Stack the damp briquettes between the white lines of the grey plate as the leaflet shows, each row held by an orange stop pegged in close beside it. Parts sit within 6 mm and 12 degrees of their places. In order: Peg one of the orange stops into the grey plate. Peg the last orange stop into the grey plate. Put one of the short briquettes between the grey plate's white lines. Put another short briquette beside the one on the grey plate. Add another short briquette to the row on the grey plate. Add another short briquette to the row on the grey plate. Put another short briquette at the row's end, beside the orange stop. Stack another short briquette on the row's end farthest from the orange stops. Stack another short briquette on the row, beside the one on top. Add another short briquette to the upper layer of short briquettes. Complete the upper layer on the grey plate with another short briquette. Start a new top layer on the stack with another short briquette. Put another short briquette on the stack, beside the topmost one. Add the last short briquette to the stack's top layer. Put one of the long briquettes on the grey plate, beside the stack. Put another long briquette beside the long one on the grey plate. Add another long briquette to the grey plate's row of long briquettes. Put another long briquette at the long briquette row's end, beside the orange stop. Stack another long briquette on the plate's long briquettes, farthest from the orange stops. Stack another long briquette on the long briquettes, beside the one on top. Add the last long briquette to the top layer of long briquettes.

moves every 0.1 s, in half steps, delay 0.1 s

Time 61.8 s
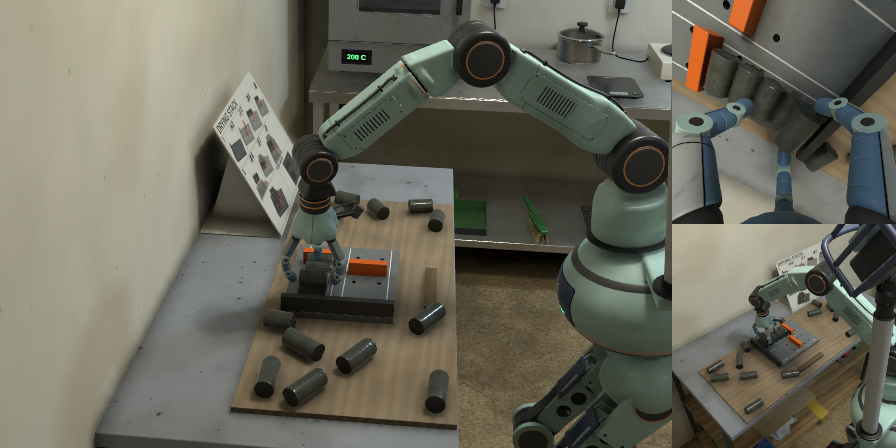C526 R498726653501599515489515402078t500453647i541524647m459524647e569617654

R502460504t500499500
R512456532500508500500
R524466564501518498500
R534480591501526498500
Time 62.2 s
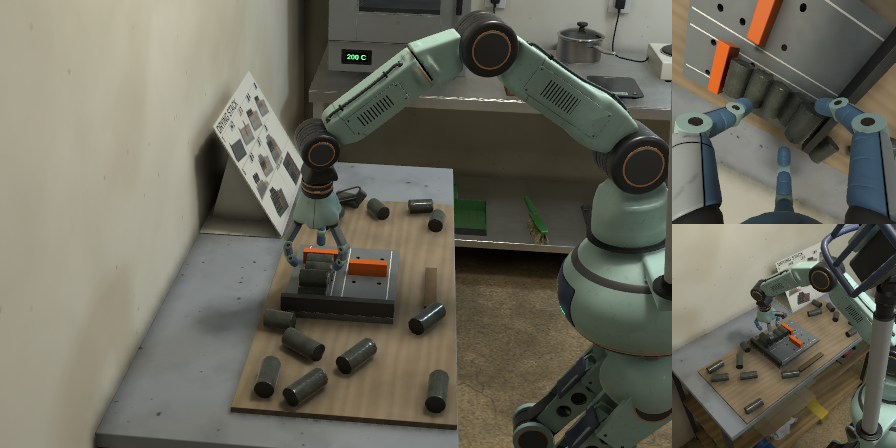C526 R499720656501599515487515402079t500452647i541524647m459524647e572613655

R541490611501532498500
R545496619501534498500
R546498620501534498500
R545500619503534500500
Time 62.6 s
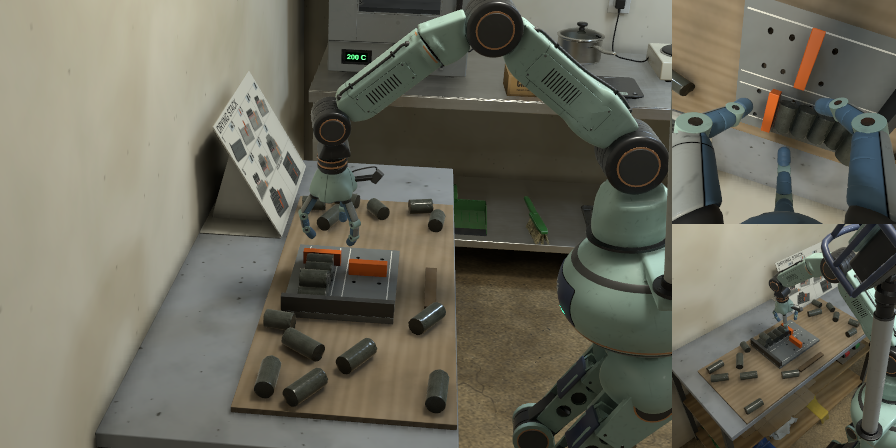C526 R509717681506599514463515409079t500452647i541524647m459524647e576607666

R545502619504534498500
R546504620503534497500
R546506620501534498500
R546508620501534498500
